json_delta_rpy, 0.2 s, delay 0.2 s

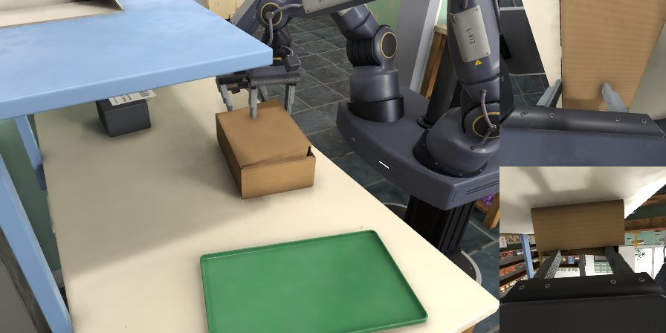R 477 -121 87, 13 94 -32, -99 14 0, 80. L 454 -41 99, 3 -1 -100, 99 -14 4, 71. Base. Camera 830 719 542, -32 -75 -58, -92 40 -1

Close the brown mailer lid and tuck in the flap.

{"right": {"position": {"x": -0.6, "y": -7.3, "z": 5.1}, "rotation": {"roll": -0.4, "pitch": -0.1, "yaw": 0.1}}, "left": {"position": {"x": -0.2, "y": -0.6, "z": -2.8}, "rotation": {"roll": 0.4, "pitch": 3.8, "yaw": 0.1}, "grip": 0.64}}
